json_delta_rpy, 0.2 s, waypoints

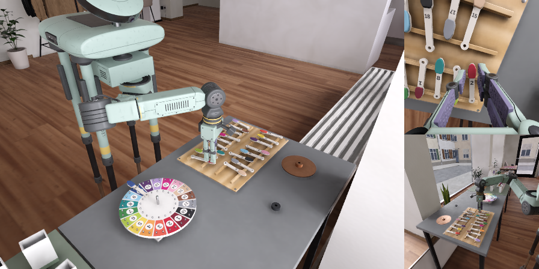R 617 58 45, 0 0 -100, 38 -93 0, 23. Base. Camera 1204 -535 690, -61 57 -55, 68 73 -1

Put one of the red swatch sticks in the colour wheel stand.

{"arm": {"position": {"x": 0.6, "y": -1.8, "z": -14.3}, "rotation": {"roll": 0.0, "pitch": -0.2, "yaw": -0.3}}, "base": {"forward": -0.1, "left": 0.0, "turn_left": 0.0}}
